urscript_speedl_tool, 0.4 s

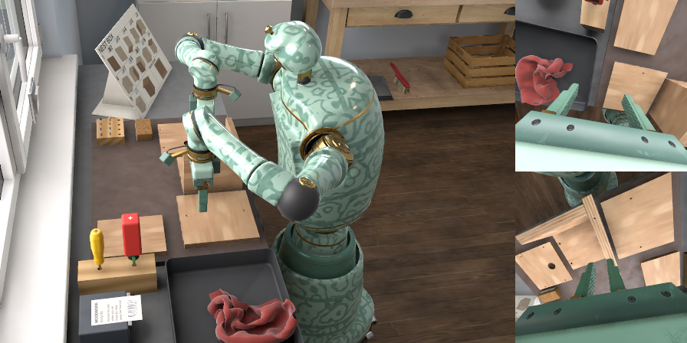R -92 983 1508, 1 100 1, 7 1 -100, 22. L -85 978 1208, 0 100 0, -18 0 98, 80. Base. Camera 1215, 3 59 80, 100 -6 0

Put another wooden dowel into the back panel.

speedl(in_tool([-0.109, -0.110, 0.039, -0.10, 0.11, 1.01]), a=5) # right
rq_move(204) # right
speedl(in_tool([0.000, 0.000, 0.000, 0.00, 0.00, 0.00]), a=5) # left
rq_move(71) # left
set_base([0.000, 0.000, 0.000])
